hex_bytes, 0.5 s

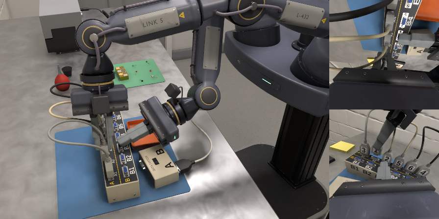R -103 510 556, -86 24 -44, -50 -33 80, 0. L -136 473 509, 2 93 -36, 97 7 25, 14. Camera 585, -1 60 80, 100 1 0

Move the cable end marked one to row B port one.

800800800800800800FFC6F49737B7786803821FFD
